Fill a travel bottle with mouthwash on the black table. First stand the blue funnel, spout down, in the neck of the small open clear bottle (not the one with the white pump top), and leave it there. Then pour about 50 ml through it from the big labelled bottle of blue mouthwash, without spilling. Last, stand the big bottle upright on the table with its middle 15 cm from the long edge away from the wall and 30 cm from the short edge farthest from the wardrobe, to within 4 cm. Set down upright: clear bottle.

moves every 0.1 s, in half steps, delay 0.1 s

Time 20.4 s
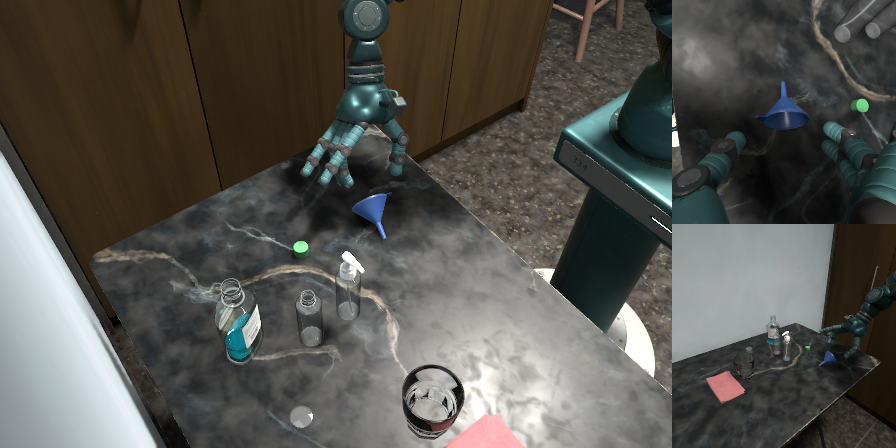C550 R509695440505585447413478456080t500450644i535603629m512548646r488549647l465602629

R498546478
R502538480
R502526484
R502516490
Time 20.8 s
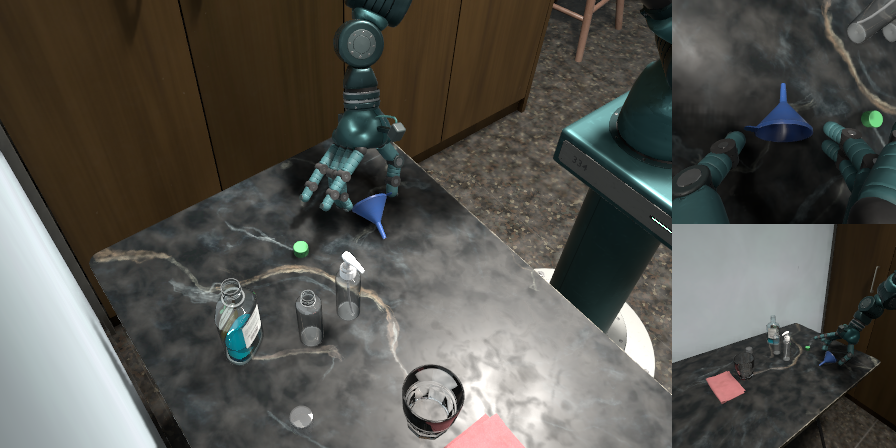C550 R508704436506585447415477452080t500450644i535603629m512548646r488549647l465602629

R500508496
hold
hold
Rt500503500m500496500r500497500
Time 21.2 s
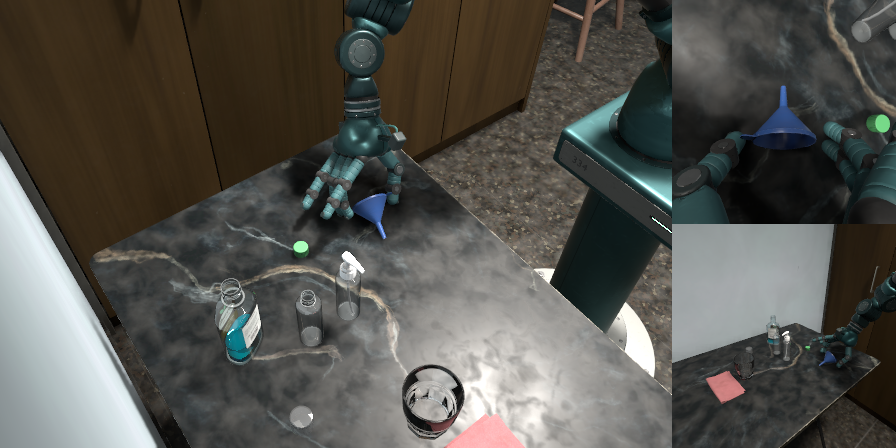C550 R509706434507585447415477452080t500450644i535603629m512548646r488549647l465602629

Rt500507500m500493500r500493500
Rt500510500m500489500r500490500
Rt500511500m500488500r500489500
Rm500488500r500488500
Rt500507500m500490500r500488500
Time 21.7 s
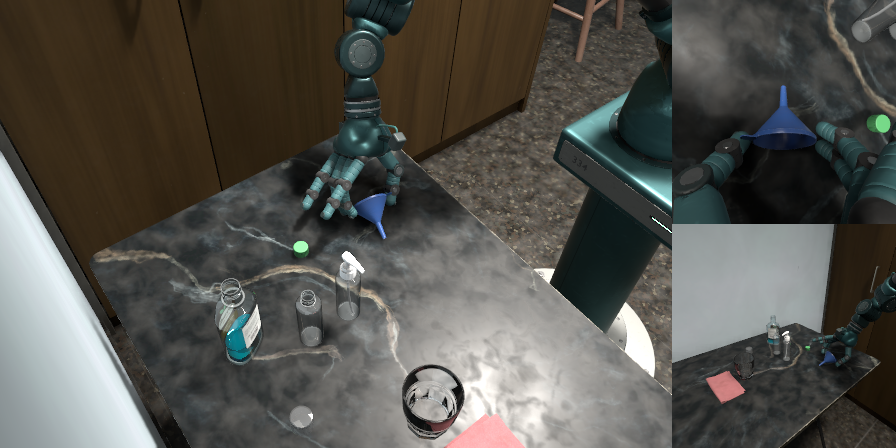C550 R509706434506585447415477452064t500457644i535603629m512538646r488540647l465602629

Rt500508500m500495500r500495500
Rt500501500m500500501r500499500
Rt500504499i500498502m500498499r500498499l500498502
Rt500506499i500494505m500495499r500495499l500494505
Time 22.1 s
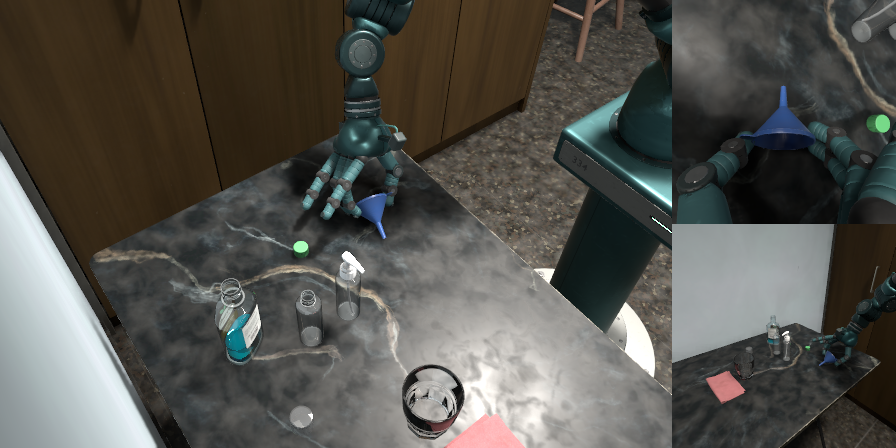C550 R509706434506585447415477452055t500460645i535603629m512532647r488534647l465602629

hold
Rt500507499i500494505m500495499r500494499l500494505
Ri500494505r500494499l500494505
Ri500494505m500495499l500493505
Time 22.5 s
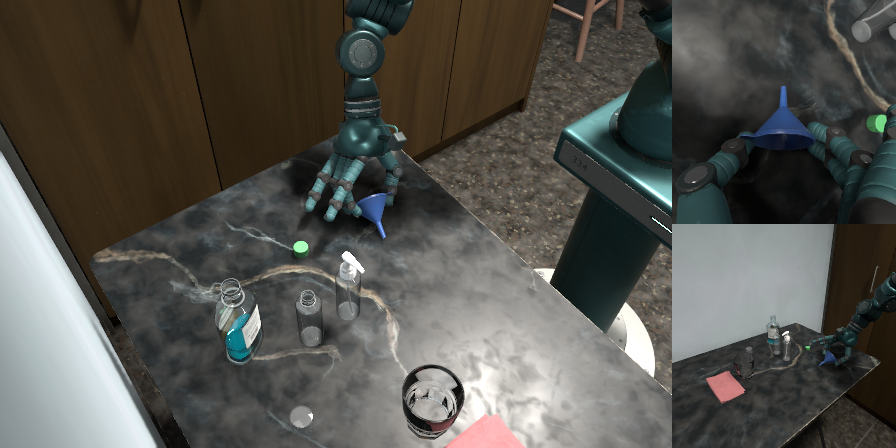C550 R509706434506585447415477452052t500461644i535596635m512531646r488533647l465596635

Ri500493505r500494499l500493505
R500498500l500494504
R500490500l500494504
R498478498500500502500i500497502
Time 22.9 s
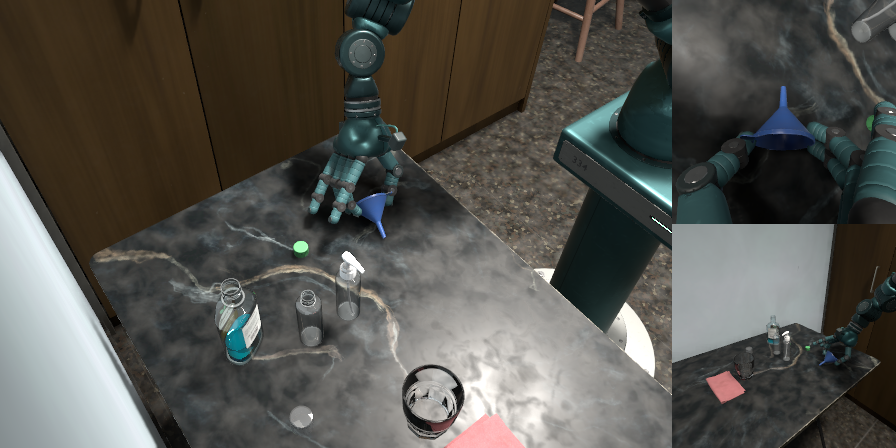C550 R509706434506585447415477452052t500462644i535589640m512531646r488533646l465589640

R488456496502498504500
R476438489506494508500
R456422479514486514500
R439414465520478520500
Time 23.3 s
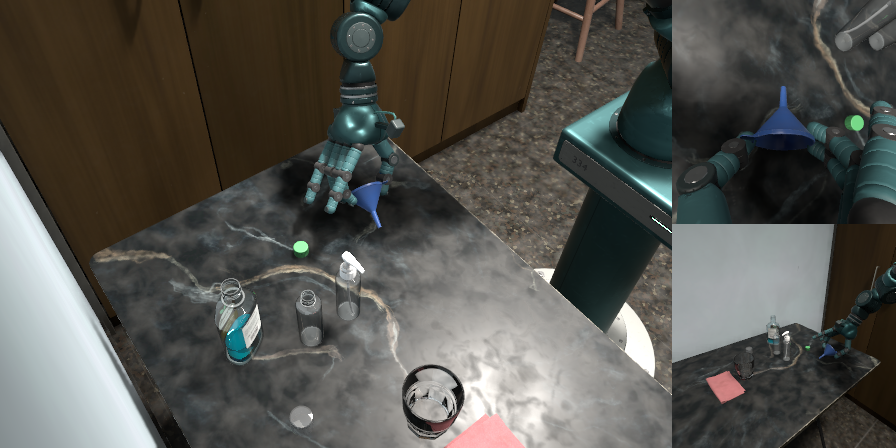C550 R505697433504586450417475449052t500462644i535587641m512531646r488532646l465585642

R429410450525470527500
R427414436529466533500
R436420425531462539500
R444428417533460541500
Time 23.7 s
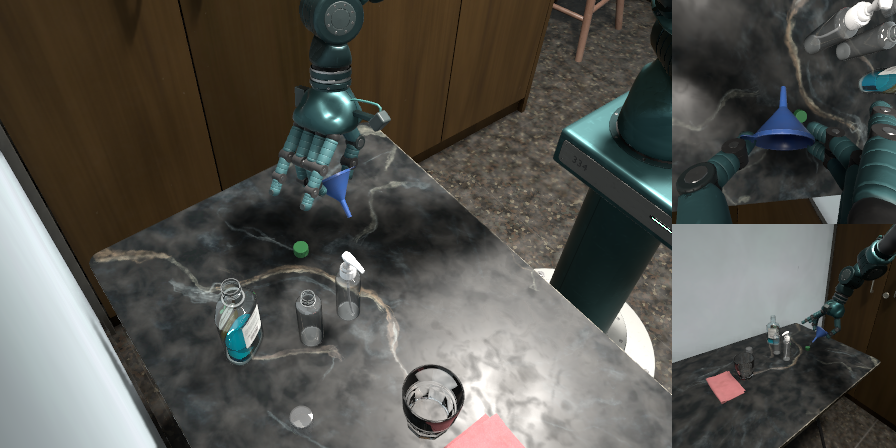C550 R491679423496594466436472429052t500462644i535587641m512531646r488532646l465585642

R456436411533460543500
R464444407533460543500
R474452403533460543500
R484458398533460545500
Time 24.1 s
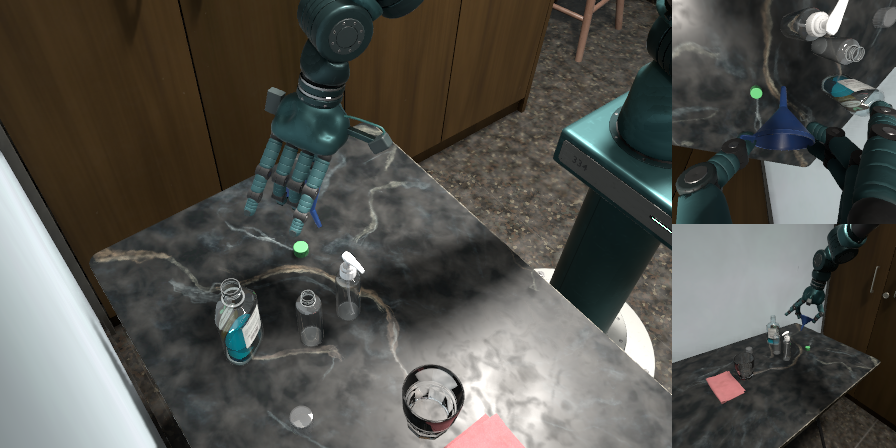C550 R482667406475596484467476409052t500462644i535587641m512531646r488532646l465585642

R500472396531460545500
R512484392531462543500
R524502400527468539500
R528514415521476530500
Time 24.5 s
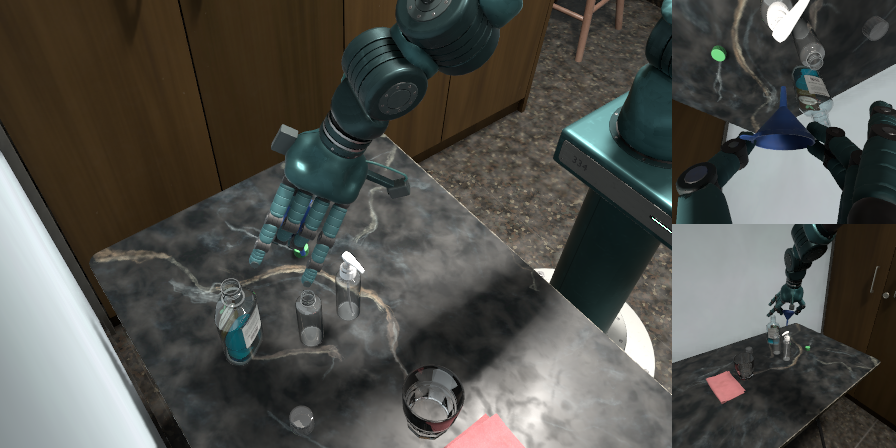C550 R481661384451587494498493400052t500462644i535587641m512531646r488532646l465585642

R525518445514484520500
R517516466508490512500
R508508488
hold
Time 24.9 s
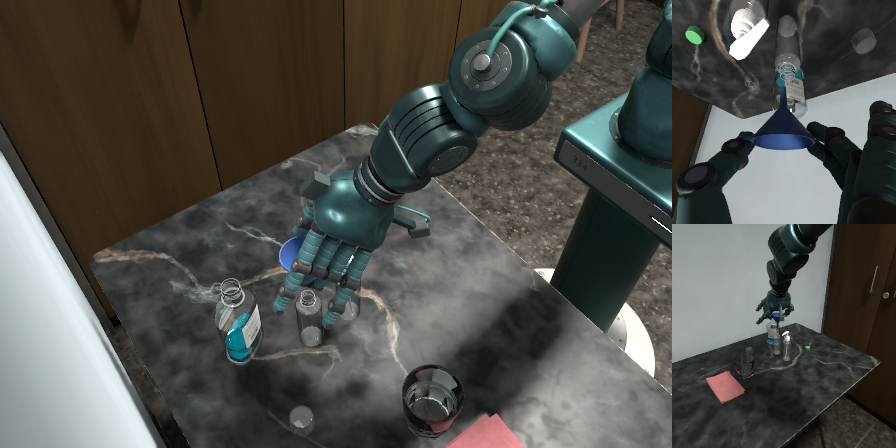C550 R485664374441580496509502400052t500462644i535587641m512531646r488532646l465585642

R500500500
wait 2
R500504498
R500510498500500502500
R500520496
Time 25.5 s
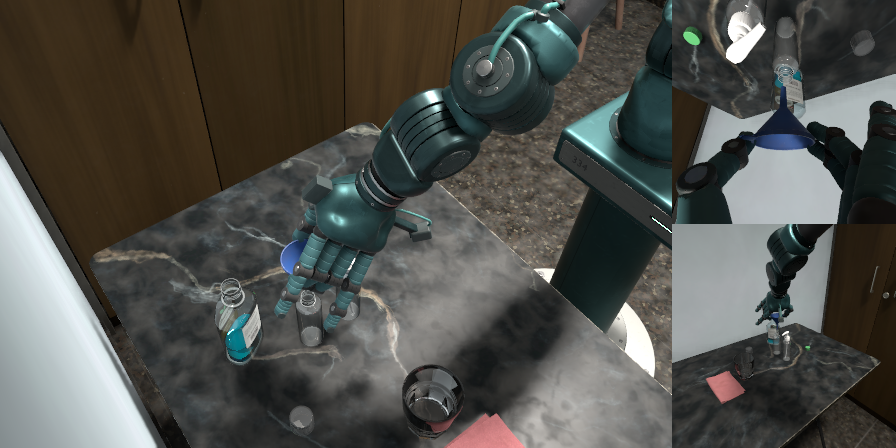C550 R485665373440580496509502400052t500462644i535587641m512531646r488532646l465585642

R500528498
R500536498
R500538500
R500536500
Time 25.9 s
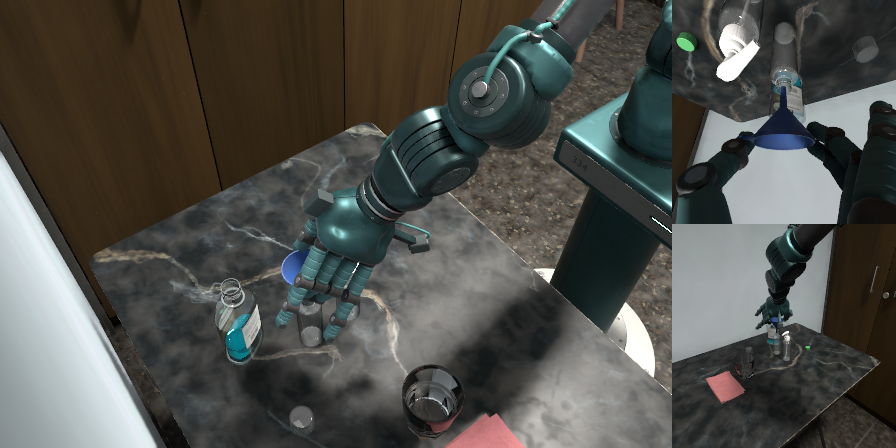C550 R485671373440580496509502400052t500462644i535587641m512531646r488532646l465585642

R500530500
R500520500
R500512500
hold
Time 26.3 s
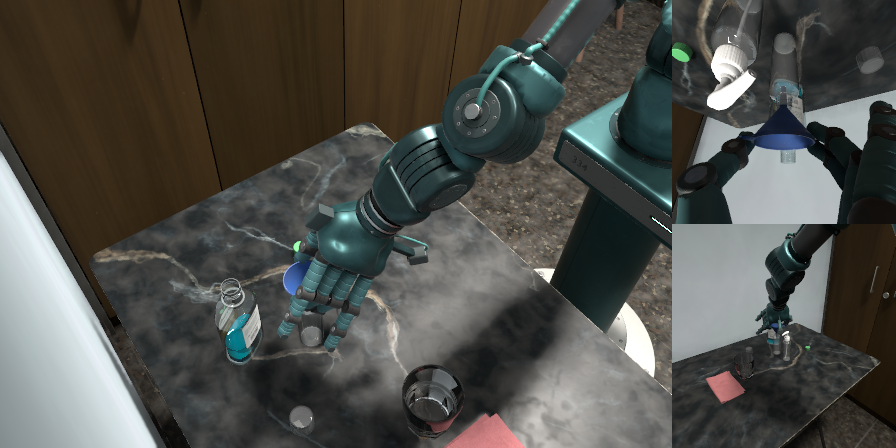C550 R485676373440580496509502400052t500462644i535587641m512531646r488532646l465585642

R500502500
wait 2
Rt500504500m500498500r500497500
Rt500496503i500496502m500509503r500504501l500497501
Rt500478504i500492503m500521503r500522503l500495502
Rt500466501i500494503m500537501r500537501l500494503
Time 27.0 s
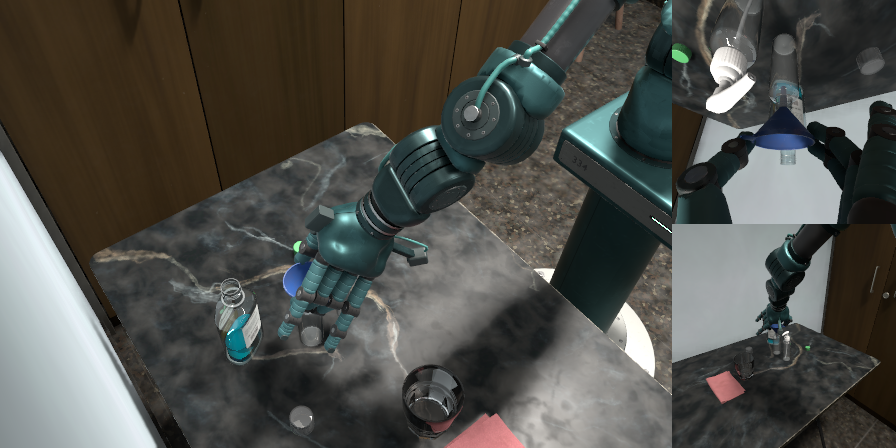C550 R485676373440580496509502400054t500461645i535586642m512532647r488533647l465584643

Rt500467498i500491503m500535498r500532499l500492503
Rt500479497
Rm500511497r500510497
Rt500494499
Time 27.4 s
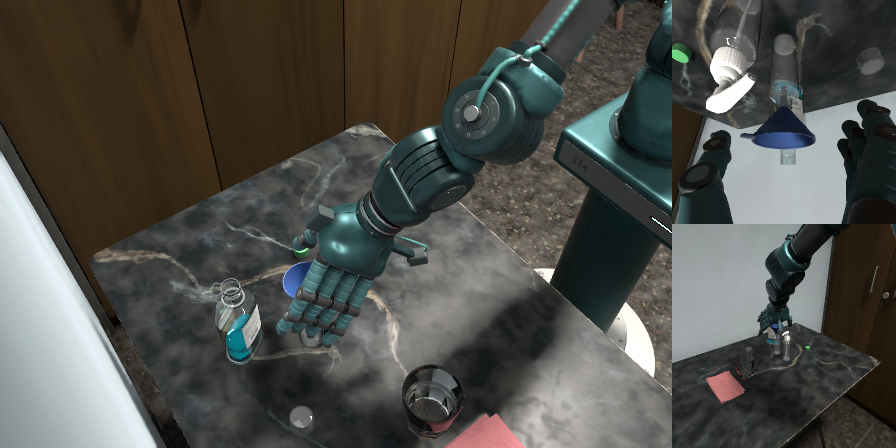C550 R485676373440580496509502400120t500431647i535575646m512570648r488568648l465575646

Rt500496499
R502494500t500500499i500496500m500497500r500496500l500497500
R502484500t500505499i500493500m500493500r500492500l500493500
R504470500498502500500t500508499i500490500m500490500r500489500l500490500
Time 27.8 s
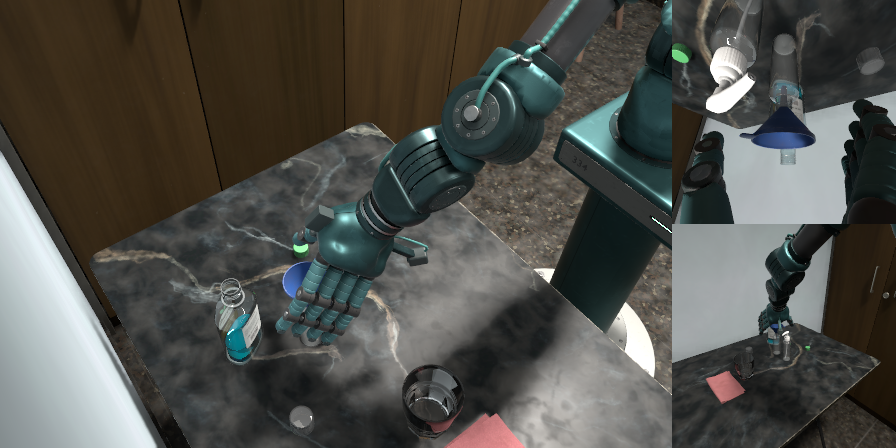C550 R486676373440580496509502400125t500428646i535571647m512572647r488570647l465572647

R502456502496504498500t500509499i500490500m500489500r500489500l500489500
R500452506490508492500t500508499i500489500m500489500r500489500l500490500
R492460510484516484500t500507499i500489500m500489500r500489500l500490500
R484472516477524475500t500506499i500489500m500489500r500489500l500489500
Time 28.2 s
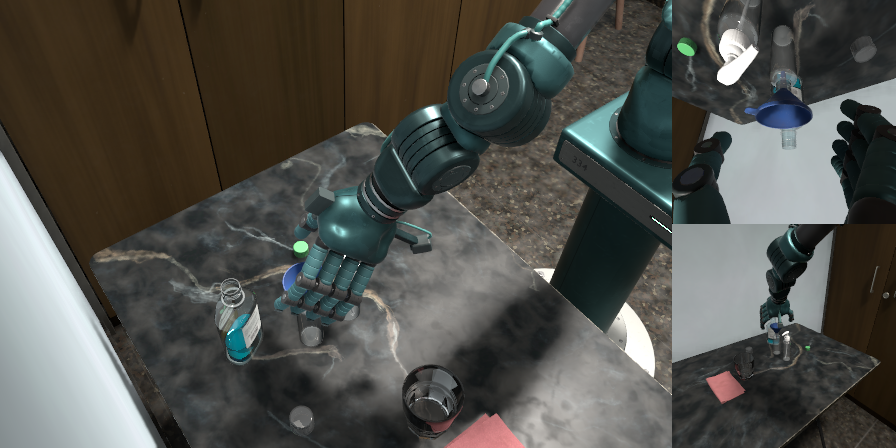C550 R486667374442582495505497400103t500437645i535559647m512559647r488557647l465559647

R478488520471530467500t500506500i500489500m500489500r500489500l500489500
R473500523467534463500t500507500i500495500m500490500r500495500l500490500
R471506523465538461500t500509500i500495500m500495500r500495500l500496500
R471506523463538461500t500510500i500496500m500497500l500496500
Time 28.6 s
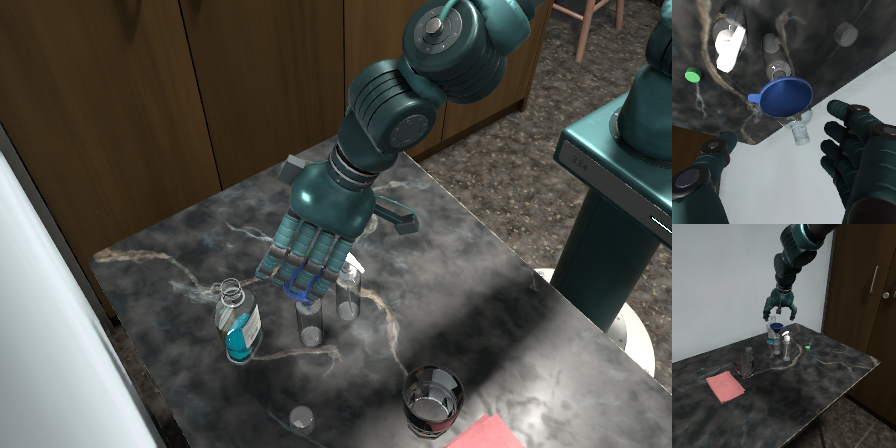C550 R482665377457590489484481403087t500442645i535548647m512547647r488547647l465548647

R469506525463538461500t500510500
R469508525463536463500t500502500i500499500m500497500
R471508525463536463500i500499500m500499500l500500499
R471508525463538461500t500502500i500499500l500499500
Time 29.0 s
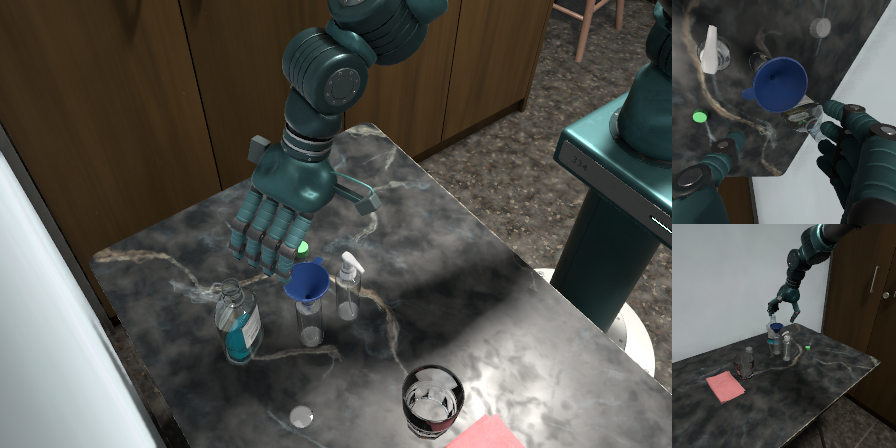C550 R477666382476594474453466419077t500450645i535545647m512545647r488544647l465545647

R473508525463538461500t500501499i500499500l500500499
R471508525463538461500t500505499i500498500m500499500r500498500l500498500
R471508525461536463500t500502499i500499500m500500499r500499500l500499500
R471510523461536463500m500499500
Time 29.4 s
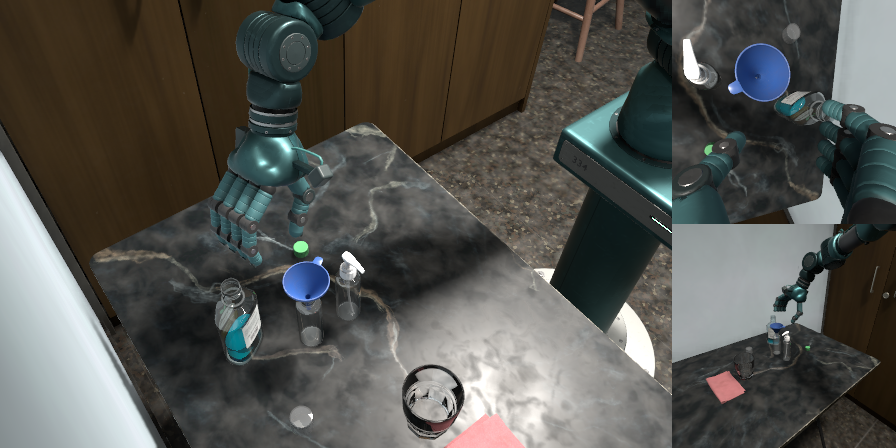C550 R472668386491589455425464444075t500451645i535544647m512544647r488544647l465544646

R473510523461538461500t500504500i500498500m500499500r500499500l500499500
R473510523463538461500t500502500i500501500m500501500r500501500l500501500
R473510523463538461500m500501500
R475510523463536463500i500501500
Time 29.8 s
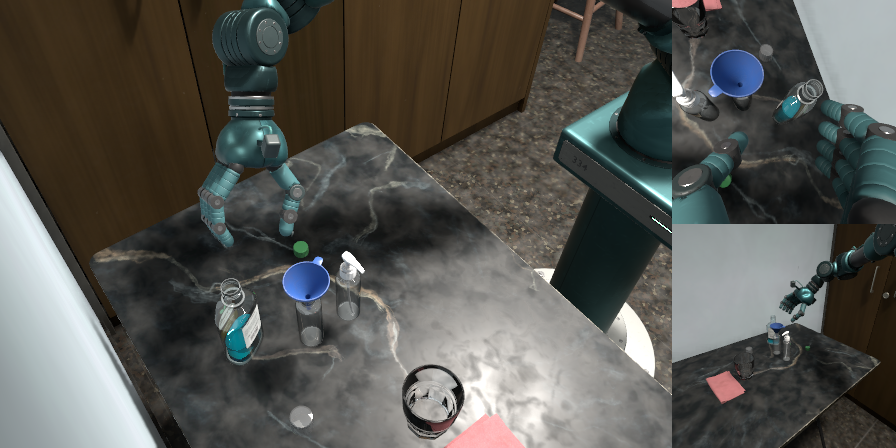C550 R467669391498576435406476475072t500453644i535543647m512543647r488543647l465543646

R480510522467532467500
R484506516473526473500
R488504512480518482500
R492502508488512490500
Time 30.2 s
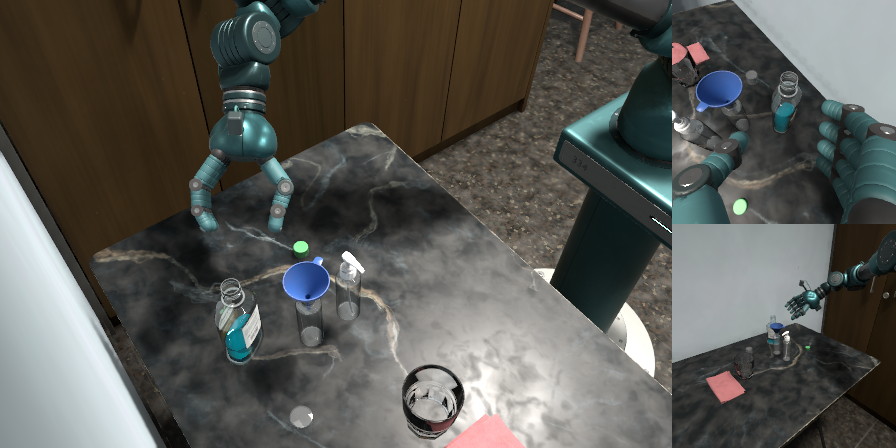C550 R462670395497560420400495500072t500454644i535544647m512544646r488544647l465544646

hold
hold
hold
R500514488
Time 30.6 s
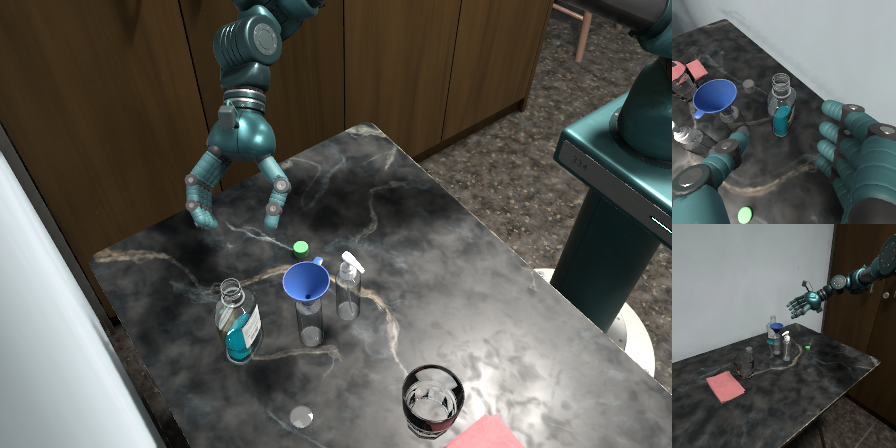C550 R461671396495556417400500505072t500454644i535544647m512544646r488544647l465544646

R499528476
R499548458
R499560448
R499570438
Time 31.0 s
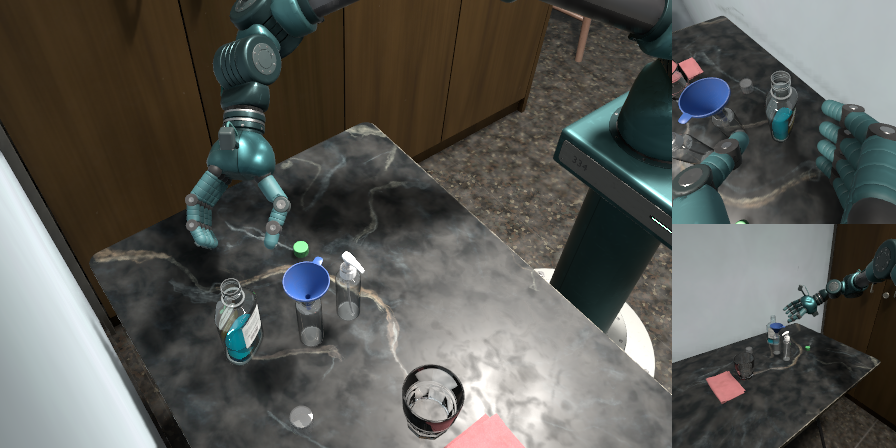C550 R461679389496556417400500505072t500454644i535544647m512544646r488544647l465544646

R499568438
R497556444500500500500
R499544452
R499534458
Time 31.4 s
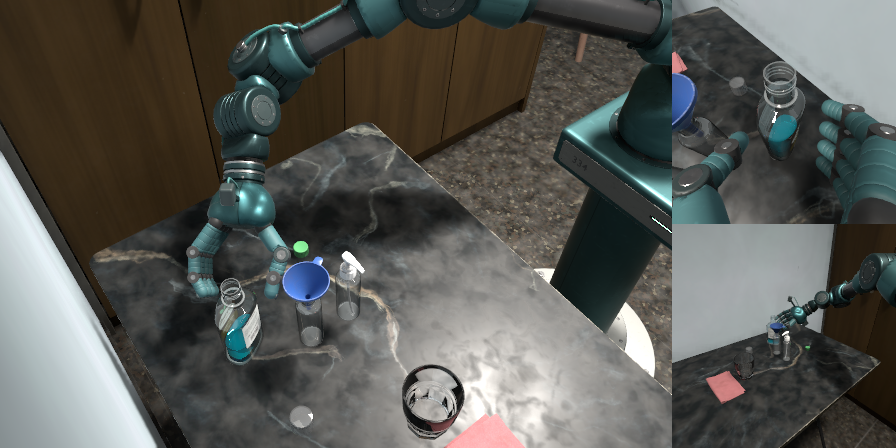C550 R461691377496556417400500505072t500454644i535544647m512544646r488544647l465544646

R499528460
R499520470
R498514478
hold
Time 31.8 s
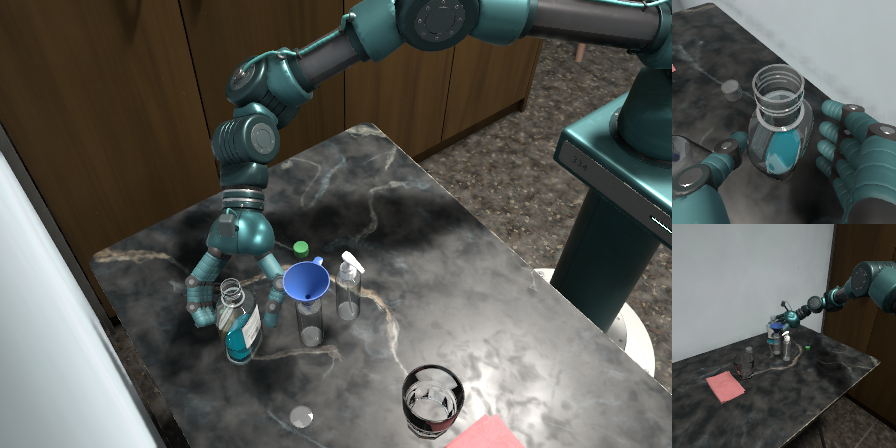C550 R460695371496556417400500505072t500454644i535544647m512544646r488544647l465544646

R500502496
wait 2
R500500500t500504500i500497500m500496500r500497500l500496500
Rt500507500i500493500m500493500r500493500l500493500
Rt500510500i500490500m500490500r500490500l500490500
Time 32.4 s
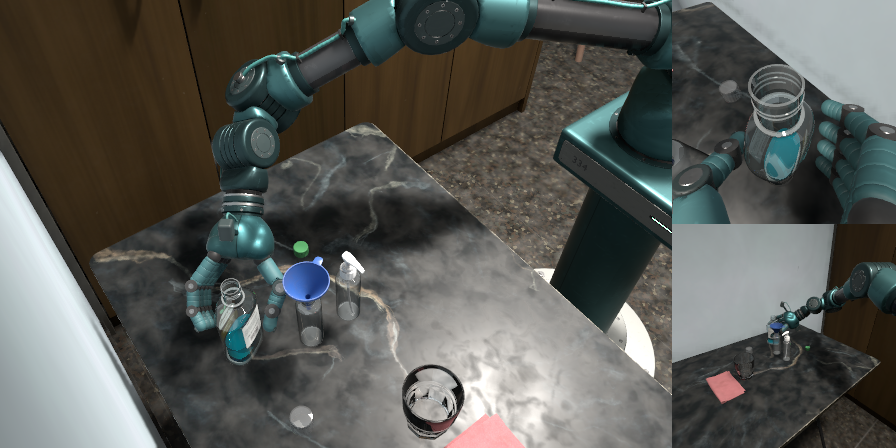C550 R460696370496556417400500505070t500455644i535543647m512542646r488543647l465543646

Rt500512500i500488500m500489500r500488500l500489500
Rt500512500i500488500m500488500r500488500l500488500
Rt500512500i500489500m500489500r500489500l500489500
Rt500510500i500495500m500495500r500495500l500495500
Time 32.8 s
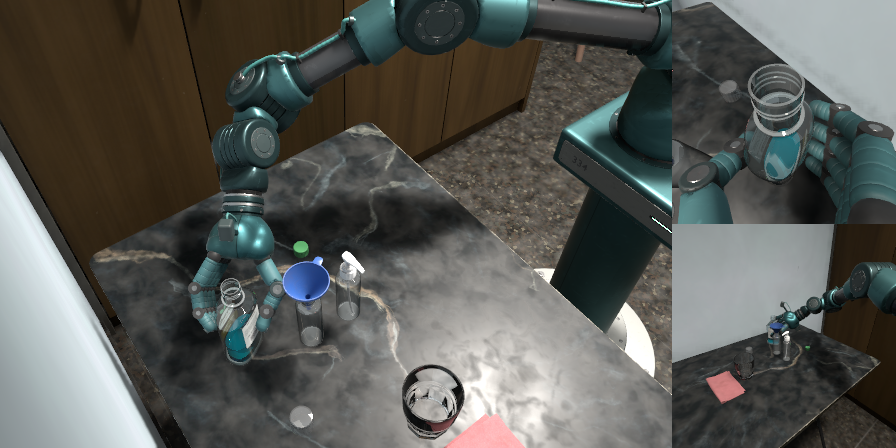C550 R460696370496556417400500505047t500465644i535530647m512530647r488530647l465530647

Rt500501500i500499500m500499500r500499500l500499500
Rt500506499i500497499m500497499r500498499l500500499
Rt500512496i500494498m500494498r500495498l500497499
Rt500517495i500492498m500492498r500493498l500495499
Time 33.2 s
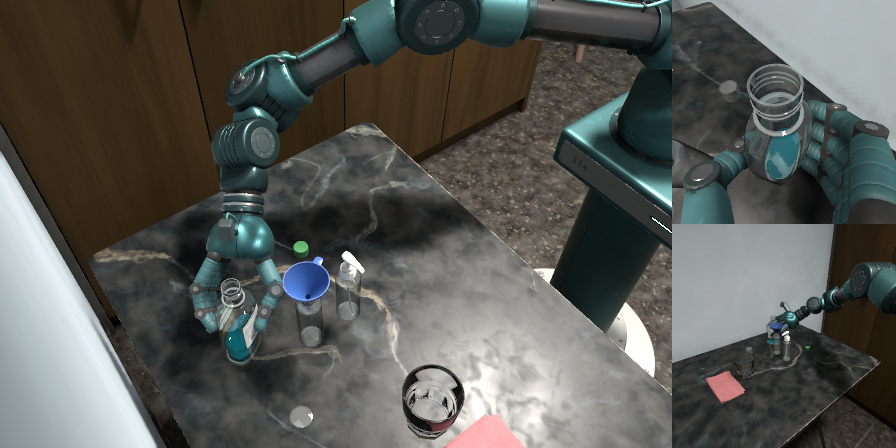C550 R460696370496556417400500505043t500468645i535528647m512529647r488528647l465526646

Rm500492498
Rt500517495i500492498m500490498r500492498l500495499
Rt500516496r500491498
Rl500496499
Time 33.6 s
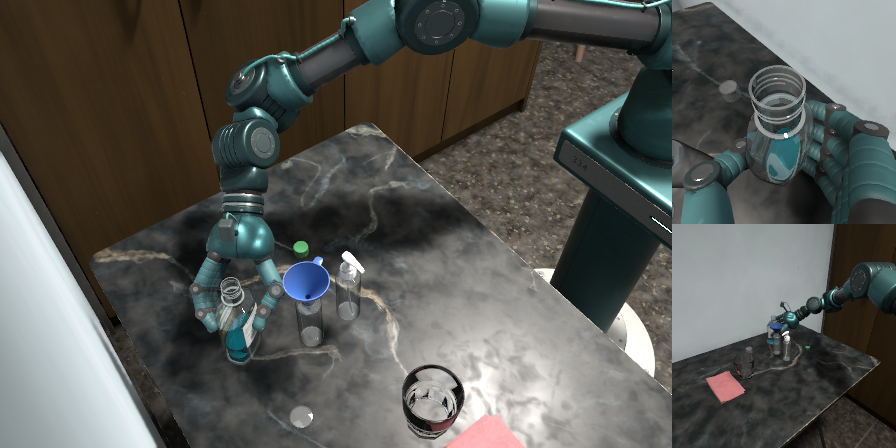C550 R460696370496556417400500505040t500470644i535527646m512528647r488527646l465524646

hold
hold
R496492504
R492482508
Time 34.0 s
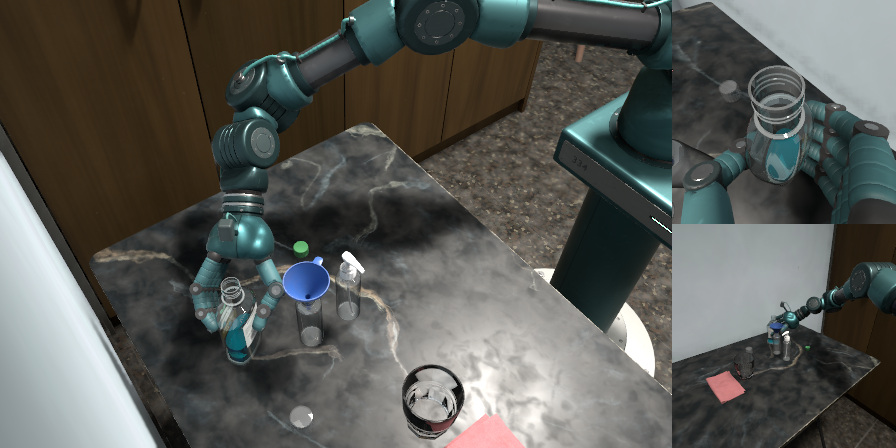C550 R460696370496556417400500505040t500470644i535527646m512528647r488527646l465524646

R484468520
R479458532504496504500
R483458540510488508500
R493464534514482514500
